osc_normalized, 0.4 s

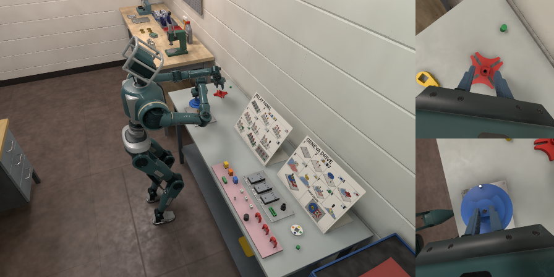R 431 132 126, 0 40 -91, 100 1 1, 20. L 685 309 72, 32 28 -90, 64 -77 -1, 42. Base. Camera -117 -1519 1270, 26 70 -66, 93 -36 -1

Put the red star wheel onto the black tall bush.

[0.002, 0.006, -0.048, -0.005, 0.003, 0.003, 0.99, 0.005, 0.008, -0.037, 0.000, 0.001, 0.004, 0.23, 0.000, 0.000, 0.000]
